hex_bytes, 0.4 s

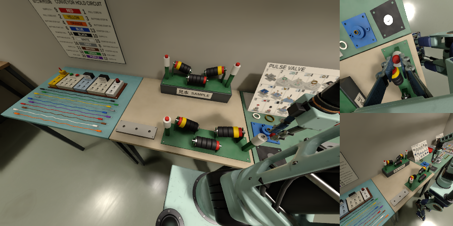R 440 434 212, 0 100 0, -31 0 -95, 20. Base. Camera 657, 0 80 59, 100 0 0

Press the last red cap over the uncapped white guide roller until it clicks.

7157F389A800800800FFF800800800
